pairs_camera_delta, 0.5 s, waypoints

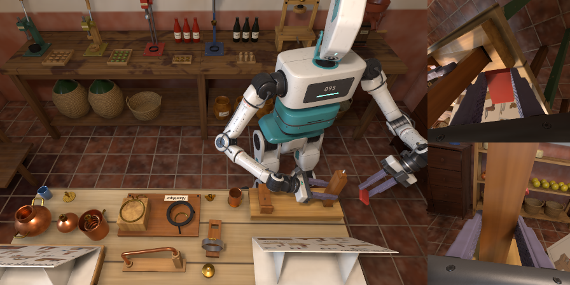R 500 206 1114, 97 17 17, -1 75 -66, 49. L 637 199 1097, -59 62 52, 77 62 14, 39. Base. Camera 1113, -1 -67 -75

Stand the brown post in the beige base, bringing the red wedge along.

R: position x=-2 y=+9 z=+11 rotation rx=-0.1 ry=+0.0 rz=+0.1 grip=-10 | L: position x=+0 y=+0 z=+0 grip=-10 | base forward=+0 left=+0 turn_left=+0.0
